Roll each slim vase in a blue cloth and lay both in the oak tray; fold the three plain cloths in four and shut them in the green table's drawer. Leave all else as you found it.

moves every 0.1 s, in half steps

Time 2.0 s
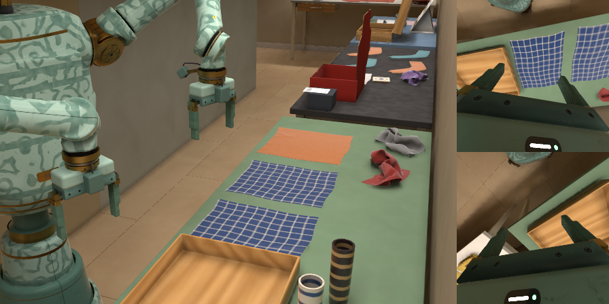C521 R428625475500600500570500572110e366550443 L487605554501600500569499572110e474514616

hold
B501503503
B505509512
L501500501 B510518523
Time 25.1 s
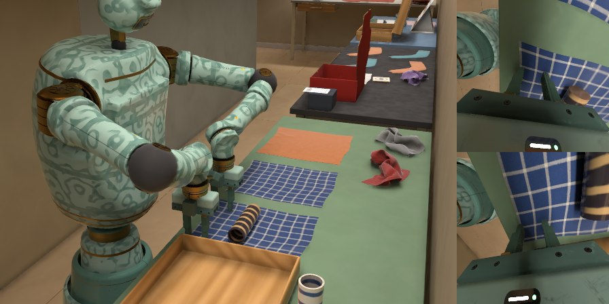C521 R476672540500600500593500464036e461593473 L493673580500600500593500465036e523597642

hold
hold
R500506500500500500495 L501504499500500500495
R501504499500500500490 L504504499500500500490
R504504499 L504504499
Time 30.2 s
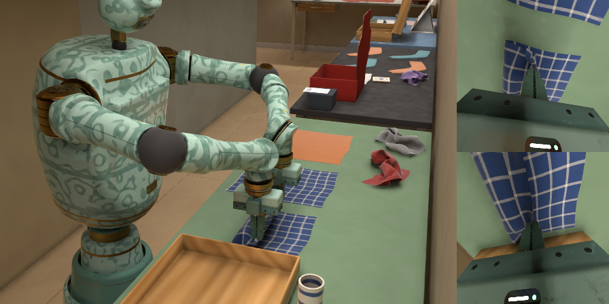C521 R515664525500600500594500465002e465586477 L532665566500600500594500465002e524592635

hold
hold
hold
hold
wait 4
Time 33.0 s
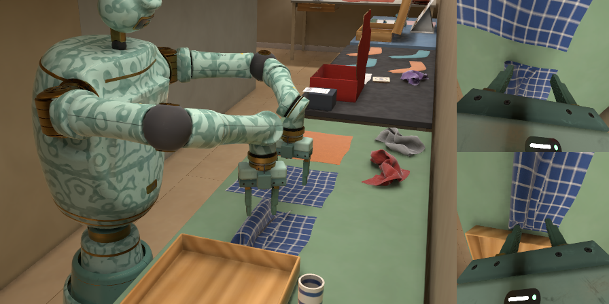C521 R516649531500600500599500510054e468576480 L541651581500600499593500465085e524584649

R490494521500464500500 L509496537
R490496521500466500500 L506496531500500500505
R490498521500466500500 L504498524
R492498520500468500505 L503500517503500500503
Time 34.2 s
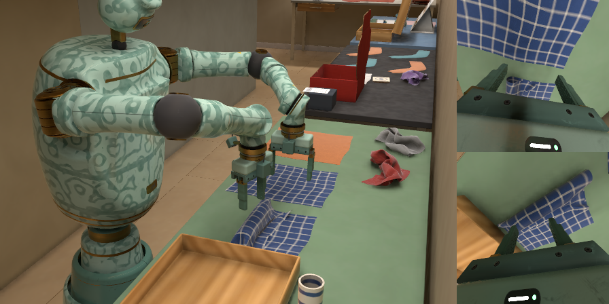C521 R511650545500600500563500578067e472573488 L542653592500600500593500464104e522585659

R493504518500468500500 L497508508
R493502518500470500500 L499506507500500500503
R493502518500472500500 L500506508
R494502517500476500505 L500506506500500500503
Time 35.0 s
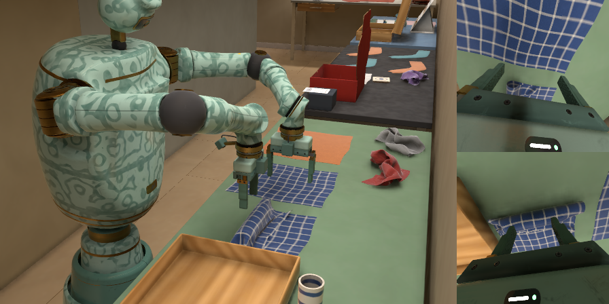C521 R510651551500600500535500594072e474572492 L542656595500600500593500464110e521587661

R500500500
hold
R499500501500500500494
R493514501
R490530501500500500489
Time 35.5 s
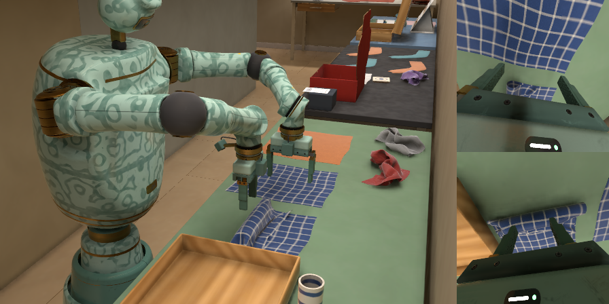C521 R509653551500600500535500594061e474573492 L542656595500600500593500464110e521587661

R489538500
R492536500
R494530500
R499520501
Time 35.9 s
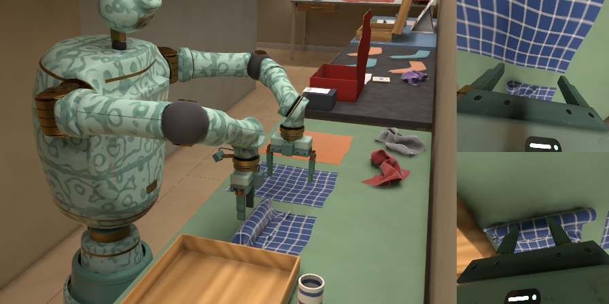C521 R508660551500600500536500593061e475578492 L542656594500600500593500464110e521587661

R500514500
R503508497
R510500496
R516494493
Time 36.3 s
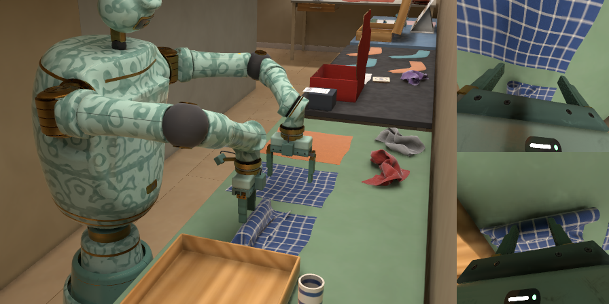C521 R509662550500600500535500593061e475579493 L542656594500600500593500464110e521587661

R520494491
R523494491
R521496493
R518496493
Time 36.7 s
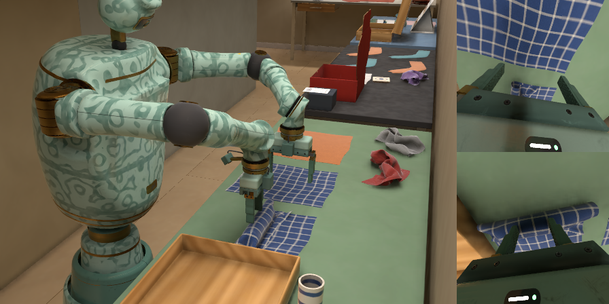C521 R514661549500600500536500593061e475579493 L542656594500600500593500464110e521587661

R510498496
hold
hold
hold
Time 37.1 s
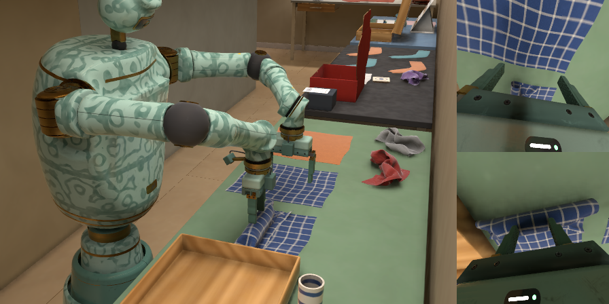C521 R515661548500600500535500593061e476579494 L542656594500600500593500464110e521587661

hold
hold
hold
hold
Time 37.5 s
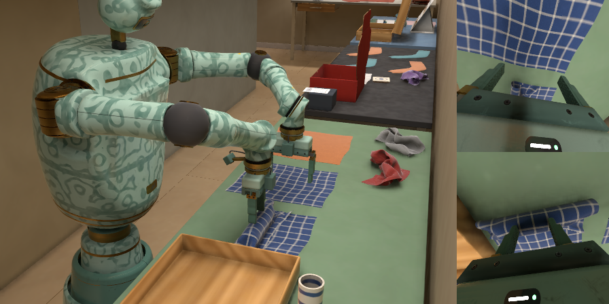C521 R515661548500600500535500593061e476579494 L542656594500600500593500464110e521587661

hold
hold
R501498499
R508500497
R517502494
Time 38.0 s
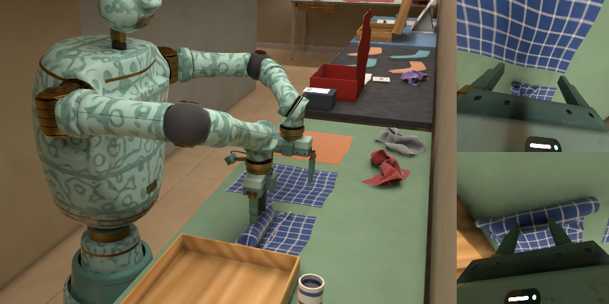C521 R516661548500600500536500593061e476579494 L542656594500600500593500464110e521587661

R520502491
R521498490
R523498491
R523498491
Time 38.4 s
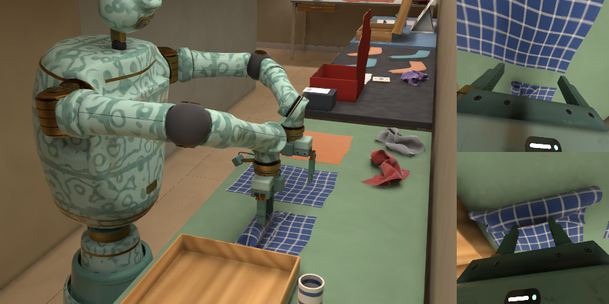C521 R521661546500600500536500593061e476580495 L542656594500600500593500464110e521587661

R523500491
R523500491
R521500490
R521500490
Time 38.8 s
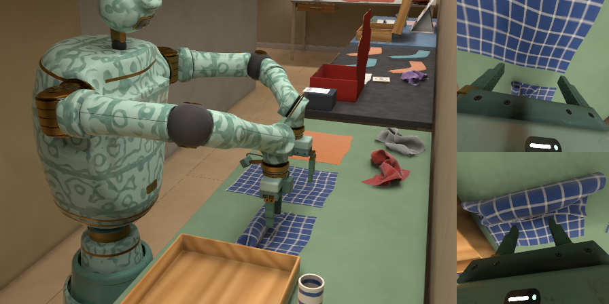C521 R526661544500600500535500593061e477580497 L542656594500600500593500464110e521587661

R524504490
R524504490
R518500493
R510494496499500499500
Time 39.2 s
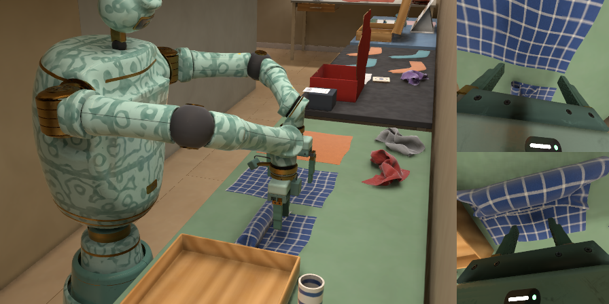C521 R531661542500600501535500594061e478582499 L542656594500600500593500464110e521587661

R501482499
R494472503
R477476509
R463488514
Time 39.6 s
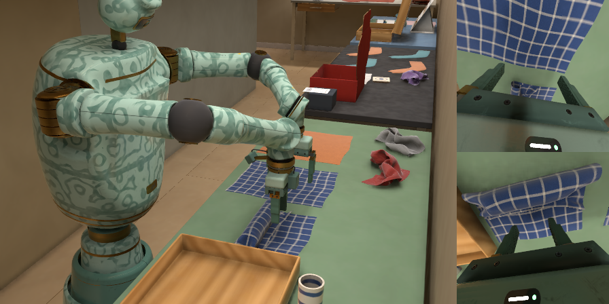C521 R528657543500600500536500593061e477579498 L542656594500600500593500464110e521587661

R458494517
R459496516
R473498510
hold
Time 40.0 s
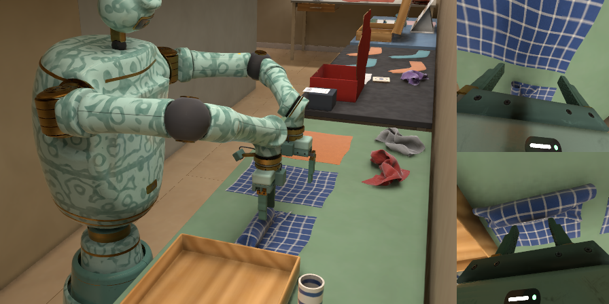C521 R521657546500600500536500593061e476577495 L542656594500600500593500464110e521587661

hold
R499498501
R494498503
R482502507
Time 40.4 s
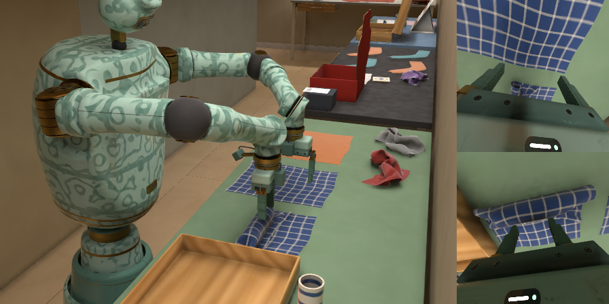C521 R520657546500600500536500593061e476577495 L542656594500600500593500464110e521587661

R466504511
R456506516
R456508518501500501500
R470512513
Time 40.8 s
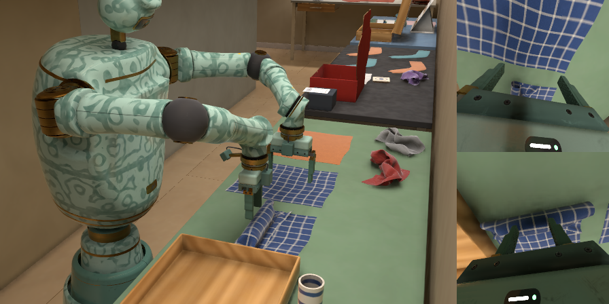C521 R512658549500600500535500594061e475577493 L542656594500600500593500464110e521587661

R486514506
R494514500
R497514500
R504508499
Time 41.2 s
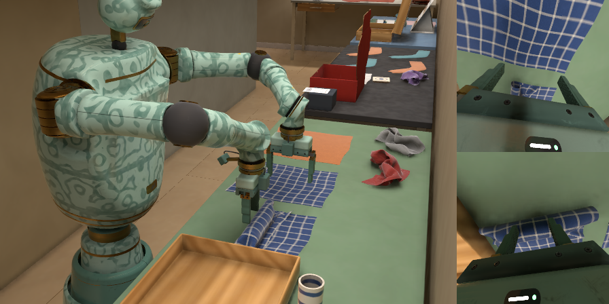C521 R511662549499600500536500593061e475579493 L542656594500600500593500464110e521587661

R511502497
R517496494
R520496491
R523498491
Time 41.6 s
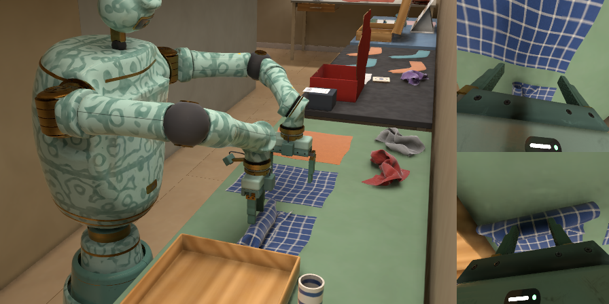C521 R515661548499600500536500593061e476579494 L542656594500600500593500464110e521587661

R523500491
R524500490
R525500489
R524500490
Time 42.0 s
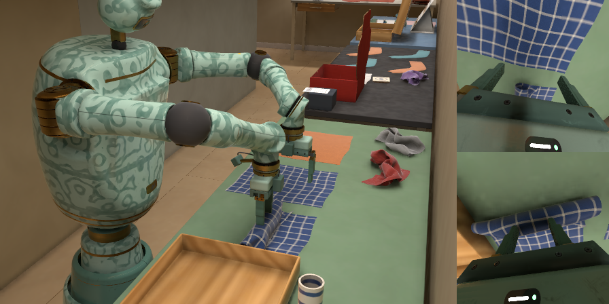C521 R520661546499600500536500593061e476579495 L542656594500600500593500464110e521587661

R523500491
R518500493
R516502493
L500500500
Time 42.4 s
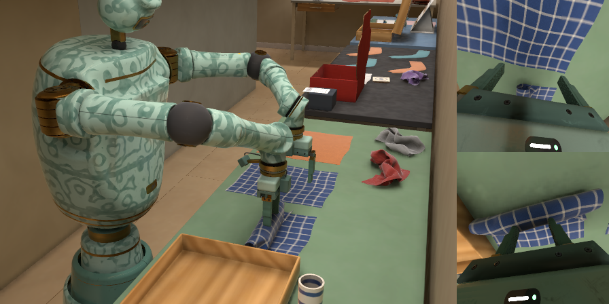C521 R524661545499600500536500593061e477580497 L542656595500600500593500464110e521587661

hold
hold
R503504497496498487500
R506502497493498476500
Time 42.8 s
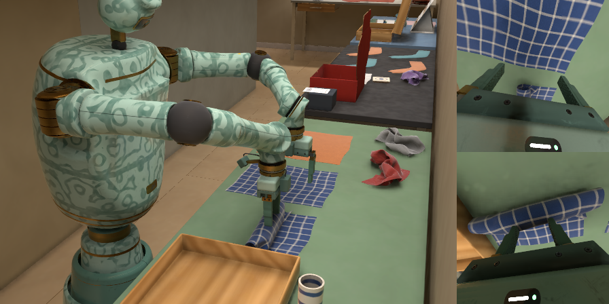C521 R525660544505600498535501594061e477579497 L542656595500600500593500464110e521587661

R507502499490500467500
R507502499487500465500e494494489
R506502497487500465500
R506502497489500466500
